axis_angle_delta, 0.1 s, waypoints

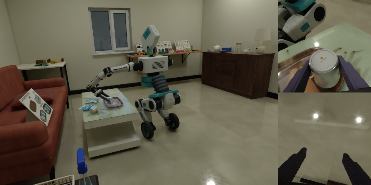R 422 -378 137, -35 -49 -80, 91 -37 -17, 90. L 113 544 86, -54 -64 -55, -77 64 0, 66. Base. Camera -1614 1156 685, 83 -48 -28, -51 -86 -5

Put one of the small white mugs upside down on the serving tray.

right position: 0.0 0.1 0.0; rotation: -0.98 0.18 0.11 0.1
left position: -0.2 -1.1 -2.3; rotation: -0.20 -0.94 -0.28 0.8; gripper: 5.6
base: 0.0 0.0 0.0
